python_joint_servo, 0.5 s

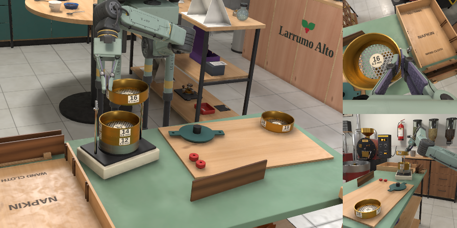R joints 4 110 74 70 108 90 -55, 795 -427 262, 59 -20 -79, -32 -95 -1, 4. Torso joints 619. Base. Camera 2047 -870 805, -80 43 -42, 44 90 8
arm.servo_j([0.069, 1.921, 1.297, 1.226, 1.886, 1.571, -0.951])
arm.gripper.move(0.004)
torso.move(0.619)
base.move(0.000, 0.000, 0.000)

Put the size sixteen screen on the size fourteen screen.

arm.servo_j([0.052, 1.858, 1.345, 1.363, 1.928, 1.537, -1.066])
arm.gripper.move(0.000)
